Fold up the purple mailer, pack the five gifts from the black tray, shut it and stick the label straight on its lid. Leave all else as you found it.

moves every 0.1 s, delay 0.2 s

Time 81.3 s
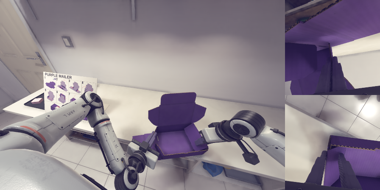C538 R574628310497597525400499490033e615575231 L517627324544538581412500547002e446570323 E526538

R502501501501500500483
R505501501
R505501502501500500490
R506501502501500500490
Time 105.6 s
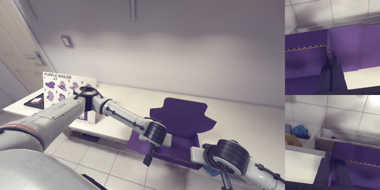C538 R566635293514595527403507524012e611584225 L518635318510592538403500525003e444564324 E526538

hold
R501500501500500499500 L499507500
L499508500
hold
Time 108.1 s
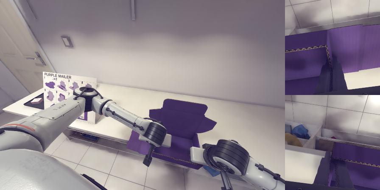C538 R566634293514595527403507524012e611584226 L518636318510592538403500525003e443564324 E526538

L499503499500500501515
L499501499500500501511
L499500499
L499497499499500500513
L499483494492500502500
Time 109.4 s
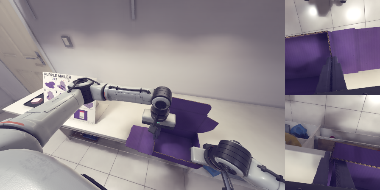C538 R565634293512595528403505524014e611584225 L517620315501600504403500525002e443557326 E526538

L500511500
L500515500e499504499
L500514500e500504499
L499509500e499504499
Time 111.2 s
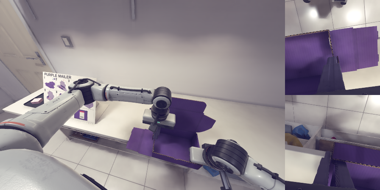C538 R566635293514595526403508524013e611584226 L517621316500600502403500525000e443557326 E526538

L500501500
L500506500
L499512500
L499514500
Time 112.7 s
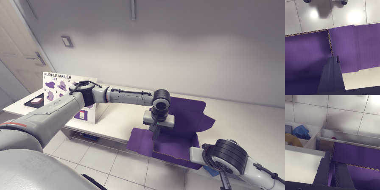C538 R566635293515595526403508524013e611584226 L518626317501600500403500525000e443559326 E526538

hold
R502500505503500502500
R503500513507500506500
R505499519509500506500 L499505498500500501500
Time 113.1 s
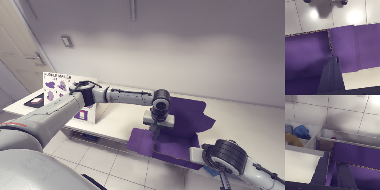C538 R566635293515595526403509524019e611584226 L518626317501600500403500525000e443559325 E526538

R506498522510500501500
R505498517508500499500e502498499
R501499508
R500500503501500499497 L499505499
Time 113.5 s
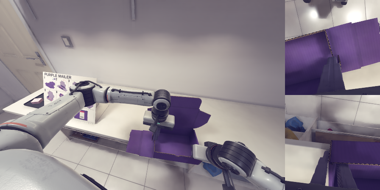C538 R567634301509592538403500525019e613584222 L518626317500600501403500525000e443559326 E526538

R500500501500500499508
R499500500500500500490
hold
hold
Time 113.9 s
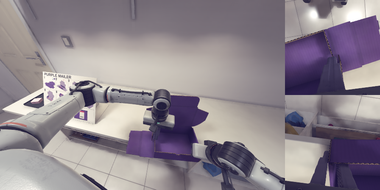C538 R568634303510591541403500524019e613583222 L518626317500600500403500525000e443559326 E526538

R499501501500501500491
R499501501500501500492
R503502501499502498494
R503501501499503498494 L500503497499500500500
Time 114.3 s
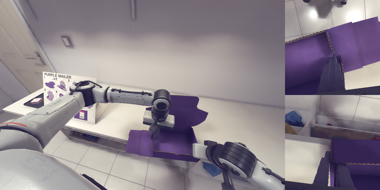C538 R567633302508591541403498523012e613583221 L518626317500600501403500525000e443559326 E526538

R503502501499503498494
hold
hold
hold
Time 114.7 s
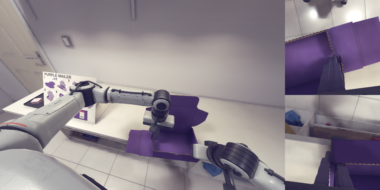C538 R567633302507591542402498521011e614583221 L518627317500600501403500525000e443560325 E526538

R502501496 L499496498
R501501491 L499488498499500500523e500491502
R501501490 L501480499501500499500
R502502489499505497500 L501478501504501499540
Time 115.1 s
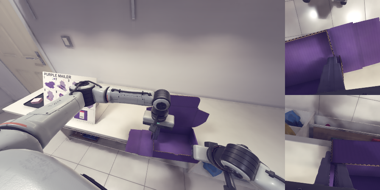C538 R566633301506591541402497521010e614583220 L517626317500600501403500525000e443559325 E526538

R499502489 L502487513514503496540
R497500490 L503497522522505493525
R498500493 L503499514515503495500
R499500497 L502499504505501498500
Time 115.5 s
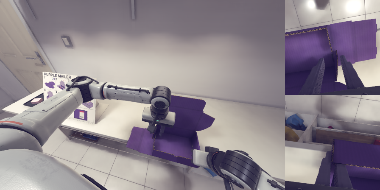C538 R566634296510591540403500525008e614584219 L518619321505599516404500528044e442555326 E526538

hold
hold
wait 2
L499511503500503500489
L499521506500507499478
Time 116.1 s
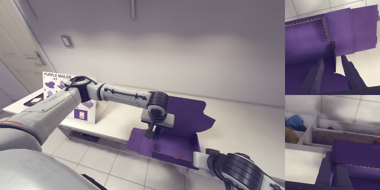C538 R566634295510591540403500525008e614584218 L519619323508597525405501530044e441555326 E526538

L500524507500508499500
L500522506500507499500
L500513504500504499500
hold
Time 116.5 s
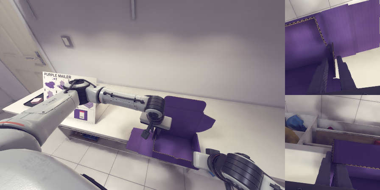C538 R566634295510591540403500525008e614584218 L519626325511597524407501538022e438558325 E526538

L500500500
L500500500500500500478
L500500500
hold
hold
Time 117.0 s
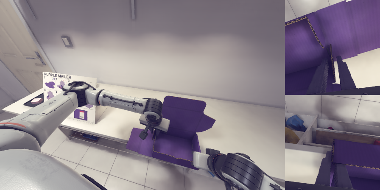C538 R566634295510591540403500525008e614584218 L518630326512596523409502541022e436559325 E526538

hold
hold
hold
L501501498503497500500
L502503497506493499500
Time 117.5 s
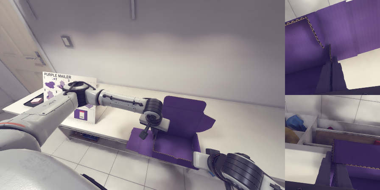C538 R566634295510591540403500525008e614584218 L518630326512597523409502541002e436559325 E526538

R500500500500500501500 L503504497508491499500
R499500500 L503506497509492499500e515505499
L502508496508493499500e513505499
L501509495507494499500
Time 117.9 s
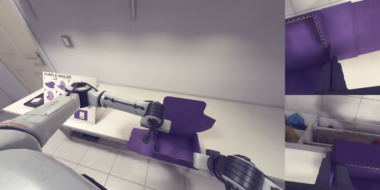C538 R566634295511590542403500524008e614584217 L519630326511595529405501532002e439561325 E526538

hold
hold
hold
R499499501500500501507 L499508495501501500500
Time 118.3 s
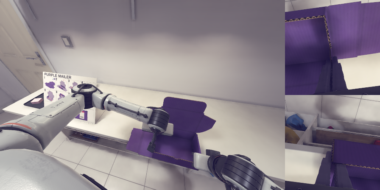C538 R566634295510590541403500524008e614584217 L520630326509592538403500522002e443562325 E526538

hold
hold
hold
R499499502500500501507
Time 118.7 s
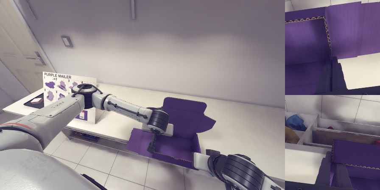C538 R566634294510591541403500524009e614584217 L520630326509592538403500522002e443562325 E526538

hold
R499499501
hold
R499499501500500501509
hold
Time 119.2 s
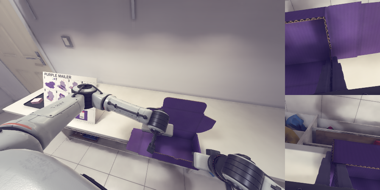C538 R566634295510591541403500524009e614584217 L520630326509592539403500522002e443562325 E526538

hold
hold
hold
L500507496
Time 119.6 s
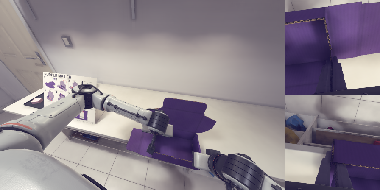C538 R566634295510591541403500524009e614584217 L520630326509591540403500522002e443562325 E526538

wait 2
L499509496501501500500
L499510495504501499500
L499511495506501499500
L499511495504501500500
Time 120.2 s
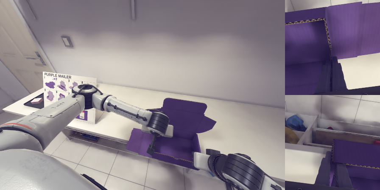C538 R566634295510591540403500524009e614584217 L520630326510591541403500522002e443562325 E526538

hold
L500510496500501501500
hold
hold
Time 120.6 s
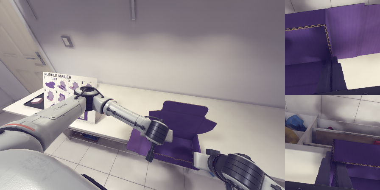C538 R566634295510591540403500524009e614584217 L520631325511587548403500522002e444564324 E526538

R499499502501500500490
hold
hold
L499509497
L500506498500501500500
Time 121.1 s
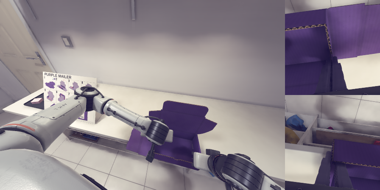C538 R566634295510591541403500524009e614584218 L520631325511587548402500522002e445564324 E526538

L500503499500500500520
L500502499
hold
R499499501
hold
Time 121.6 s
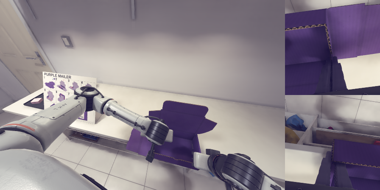C538 R566634295510591541403500524008e614584217 L520631325511587548402500522010e444564324 E526538

hold
L500498499
L498486493
L499472487499500499489
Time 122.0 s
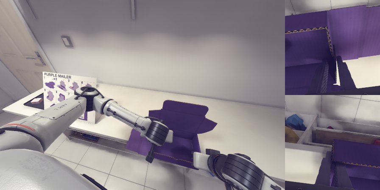C538 R566634295510591541403500524008e614584217 L520631325511587548402500522022e444564324 E526538

L506463485495501496500e499483505
L517462486489503492486
L531474487486503489500
L543488486485504488489
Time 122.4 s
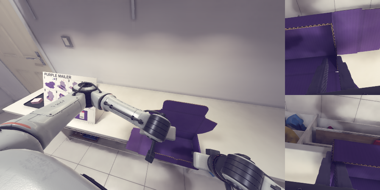C538 R566634295510591541403500524008e614584217 L522618319516589543403506524022e445560325 E526538

L550496485484504488500
L551499485484504487495e511510497
L551500485484504486500
L552502486485504487500
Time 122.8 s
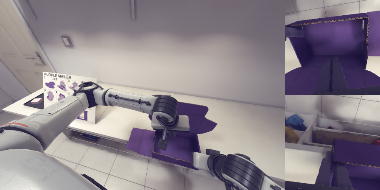C538 R566634295510591541403500524008e614584217 L541613313534592520407529524000e447560325 E526538

L551508486491503492500
L547514487497501497500
L529515492
R500500500500500501500 L509515498
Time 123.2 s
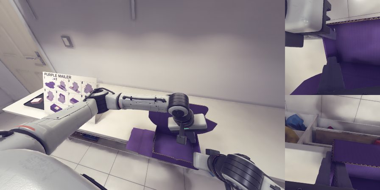C538 R566634295510591541403500524008e614584217 L563615307547588502414546522000e456566322 E526538

L500515501
L499515501500500499500e496505499
L499517500
L498521500
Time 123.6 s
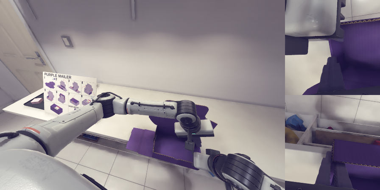C538 R566634295510591541403500525008e614584217 L568620305549587502415547522000e463569320 E526538

L498522500
hold
hold
R499499500500500499509
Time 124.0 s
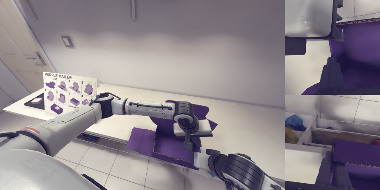C538 R566635295509591541403499525008e615584217 L569620306551586501416550522000e462570320 E526538

hold
hold
hold
L498522500
R499499500500500500500
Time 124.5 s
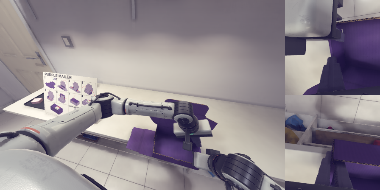C538 R566634295510591541403499525009e615584217 L569620306551586501416550522000e461570320 E526538

hold
hold
hold
hold
hold
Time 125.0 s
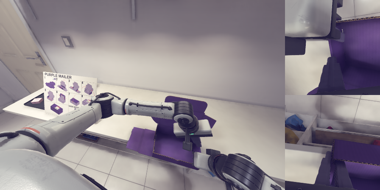C538 R566634295510591541403499525009e615584217 L569620306551586501416550522000e461570320 E526538

hold
hold
hold
hold
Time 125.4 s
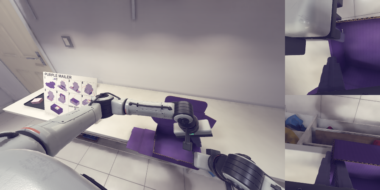C538 R566634295510591541403499525009e615584217 L569620306551586501416550522000e461570320 E526538

R499499500500500500490 L498512501
L498503501
L499497503
L501493507502499501500
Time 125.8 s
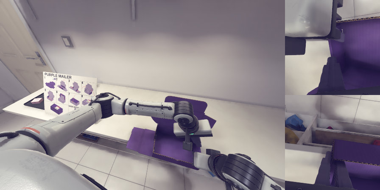C538 R566634295510591541403499525009e614584217 L569620306550586501416549522000e462570320 E526538

L504494514503499500500
L505500519503499500500
L504507513
L501512505
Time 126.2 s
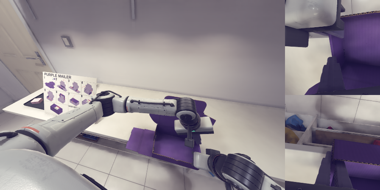C538 R566634295510591541403499525009e614584217 L569618309549587503414547522000e463568320 E526538

L499513501
R500500500500500499514 L498516501
L498516501
hold
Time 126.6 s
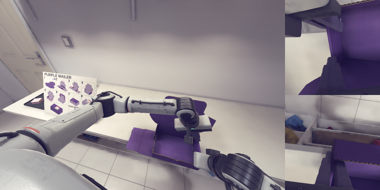C538 R566634295510591541403499525009e614584217 L570620312550587505415548522000e463569320 E526538

hold
hold
R500499500500499500500
hold
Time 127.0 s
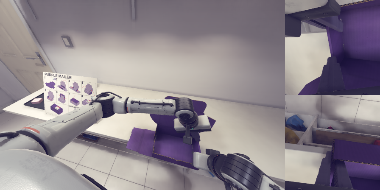C538 R566634295510591541403500525009e614584218 L570620312551586504416549522000e462569320 E526538

R501501501
R501502502 L497517501501499503500
R501501507
R502500512
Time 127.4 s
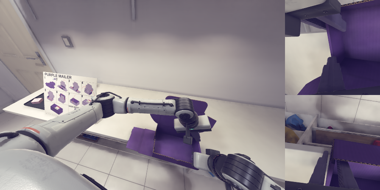C538 R566634295510591541403500524023e614584218 L571620312551586505416549522000e462569320 E526538

R503500516
R504501518
R505501516
R505501513500500500478
